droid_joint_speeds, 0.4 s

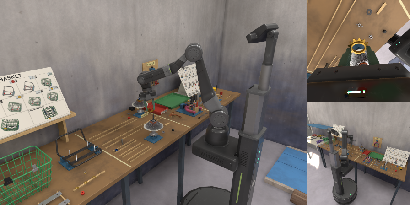R joints -29 31 81 3 77 -105, 487 172 176, -16 -3 -99, -72 -68 14, 40. Torso joints 445. Base. Camera -481 1251 812, 61 -70 -38, -76 -65 -1

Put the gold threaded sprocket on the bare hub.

[-0.23, -0.10, -0.01, 0.12, 0.28, -1.25, 0.74, 0.000, 0.000, 0.000, 0.000]
